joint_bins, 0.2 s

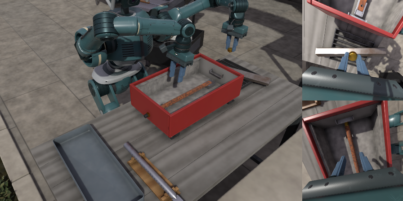R joints 128 7 -110 90 -54 88 -17, 404 -6 187, 0 -17 -99, -100 1 0, 42. L joints 144 70 -127 107 -70 100 129, 388 374 190, -1 0 -100, -99 -12 1, 24. Torso joints 278. Base. Camera 1074 -653 799, -62 47 -62, 62 79 -2

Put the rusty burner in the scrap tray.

123 133 126 136 123 116 131 97 128 128 128 128 128 128 128 0 128 128 128 128
